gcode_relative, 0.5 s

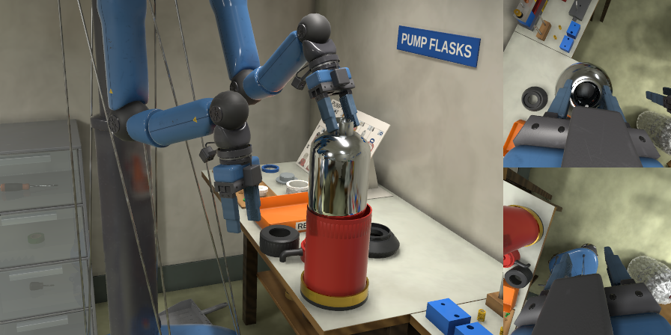R 412 -303 264, 17 -3 -99, -15 -99 0, 60. L 529 -52 420, 44 -25 -86, -50 -86 0, 51. Base. Camera 865 -1228 735, -40 85 -33, 90 43 2

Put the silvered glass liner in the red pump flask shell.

T2 G91 G1 X0.7 Y0.4 Z-74.7 A0.0 B0.0 C0.0 S37.8
